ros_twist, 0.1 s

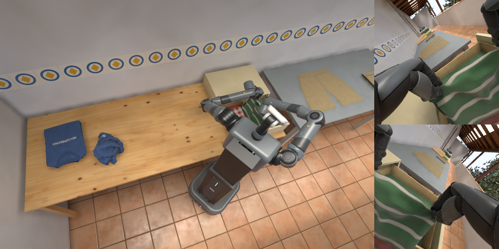R 487 34 999, 14 -6 -99, 87 -47 15, 0, tips 14 34 124, 24 48 124, 6 53 126, -13 47 121. L 579 200 1000, 13 -9 -99, -86 48 -16, 2, tips 15 -32 124, 24 -49 125, 6 -50 126, -13 -49 121. Base. Camera -684 2 2379, 41 28 -87, 67 -74 8

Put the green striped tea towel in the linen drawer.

right_twist: {linear: {x: 0.061, y: -0.041, z: -0.057}, angular: {x: -0.02, y: -0.11, z: 0.01}}
right_gripper: {position: 0.000}
right_thumb: {thumb_x: 0.000, thumb_y: 0.000, thumb_z: 0.000}
right_index: {index_x: 0.000, index_y: 0.000, index_z: 0.000}
right_middle: {middle_x: 0.000, middle_y: 0.000, middle_z: 0.000}
right_ring: {ring_x: 0.000, ring_y: 0.000, ring_z: 0.000}
left_twist: {linear: {x: 0.059, y: -0.037, z: -0.054}, angular: {x: -0.08, y: -0.09, z: -0.01}}
left_gripper: {position: 0.000}
left_thumb: {thumb_x: 0.000, thumb_y: 0.000, thumb_z: 0.000}
left_index: {index_x: 0.000, index_y: 0.000, index_z: 0.000}
left_middle: {middle_x: 0.000, middle_y: 0.000, middle_z: 0.000}
left_ring: {ring_x: 0.000, ring_y: 0.000, ring_z: 0.000}
cmd_vel: {linear: {x: 0.000, y: 0.000}, angular: {z: 0.00}}
